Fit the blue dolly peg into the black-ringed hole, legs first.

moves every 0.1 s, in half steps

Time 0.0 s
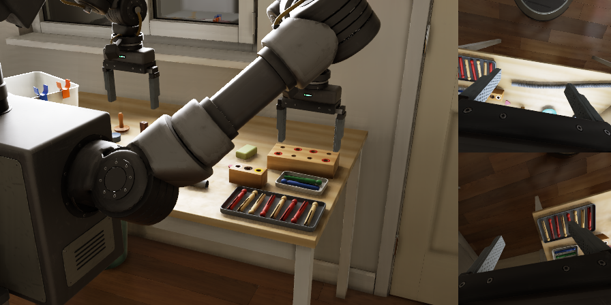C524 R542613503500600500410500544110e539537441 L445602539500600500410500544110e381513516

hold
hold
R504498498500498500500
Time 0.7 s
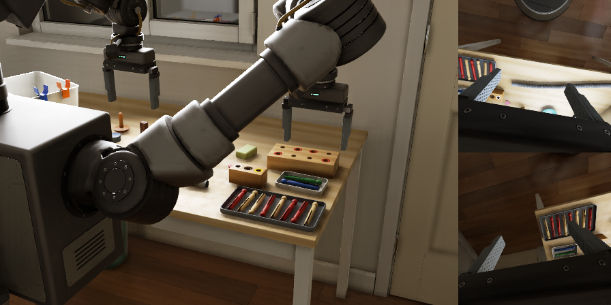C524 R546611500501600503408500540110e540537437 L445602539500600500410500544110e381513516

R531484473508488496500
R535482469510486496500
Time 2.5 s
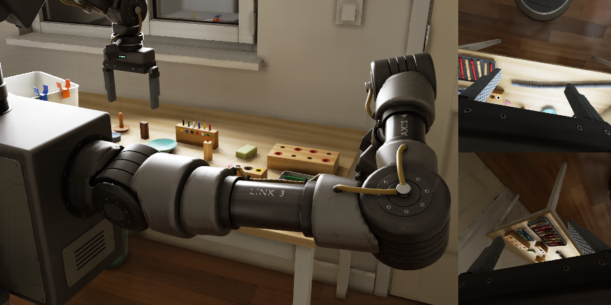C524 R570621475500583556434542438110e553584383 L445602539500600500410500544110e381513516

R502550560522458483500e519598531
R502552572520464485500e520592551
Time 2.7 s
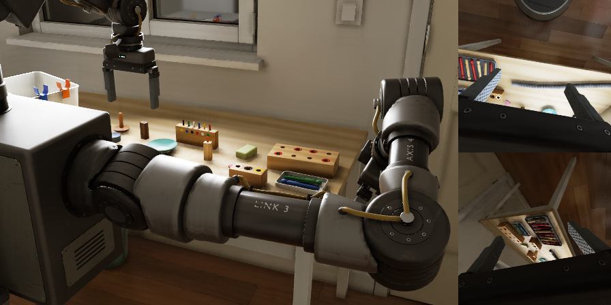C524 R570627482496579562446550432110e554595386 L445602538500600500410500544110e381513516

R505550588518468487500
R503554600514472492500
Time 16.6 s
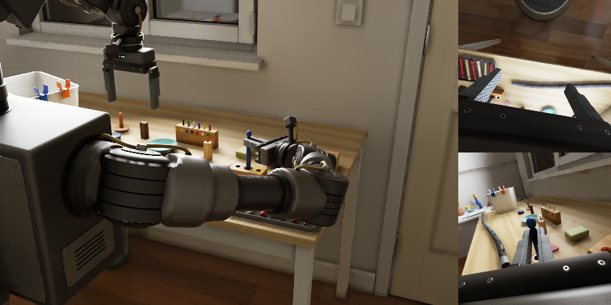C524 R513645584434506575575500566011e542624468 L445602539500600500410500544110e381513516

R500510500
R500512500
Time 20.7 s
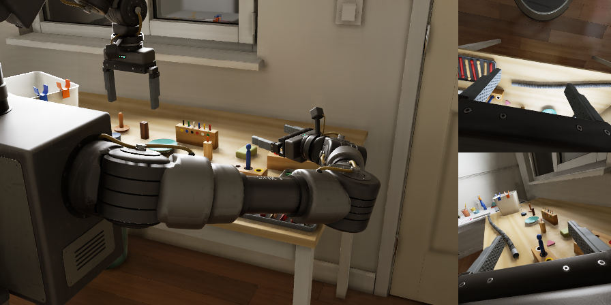C524 R527634569434506575575500566109e552617452 L445602539500600500410500544110e381513516

done
